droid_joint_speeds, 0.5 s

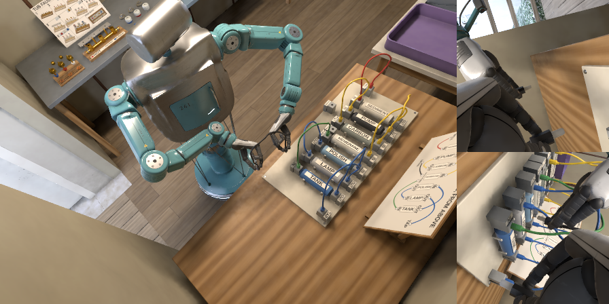R joints 85 8 -114 110 -1 -72 33, 468 72 163, 85 -15 -50, 18 98 1, 3, tips 17 33 124, 17 59 125, 7 45 63. L joints 16 66 -33 120 86 -21 -100, 467 212 161, 85 -15 -50, 18 98 0, 2, tips 15 -36 124, 16 -61 125, 7 -45 63. Torso joints 361. Base. Camera 896 -96 1147, -49 9 -87, 51 84 -20

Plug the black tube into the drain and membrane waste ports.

[0.00, 0.02, 0.00, 0.01, -0.01, 0.01, 0.01, 1.00, 0.000, 0.000, 0.000, 0.000, 0.000, 0.000, 0.000, 0.000, 0.000, 0.02, -0.01, -0.01, 0.01, -0.07, -0.01, 0.06, 1.00, 0.000, 0.000, 0.000, 0.000, 0.000, 0.000, 0.000, 0.000, 0.000, 0.000, -0.059, 0.199, 0.222]
